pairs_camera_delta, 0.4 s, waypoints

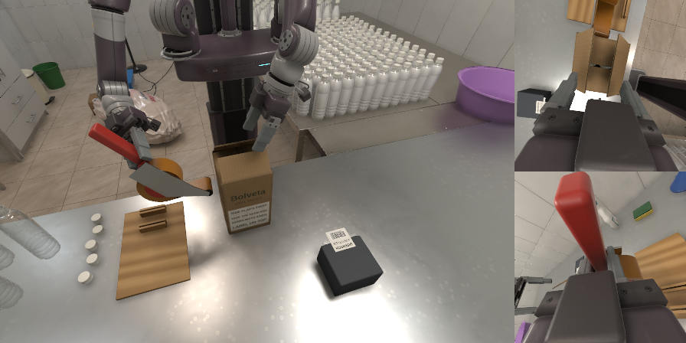R -267 -27 564, 47 80 -36, -78 57 26, 26. L -8 -90 623, -40 73 56, -28 -68 68, 80. Base. Camera 690, -1 -71 -71

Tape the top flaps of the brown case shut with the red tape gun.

R: position x=+7 y=-2 z=+1 rotation rx=-0.1 ry=+0.1 rz=-0.1 grip=-26 | L: position x=-1 y=+17 z=+17 rotation rx=-0.4 ry=+0.2 rz=-0.2 | base forward=+0 left=+0 turn_left=+0.0
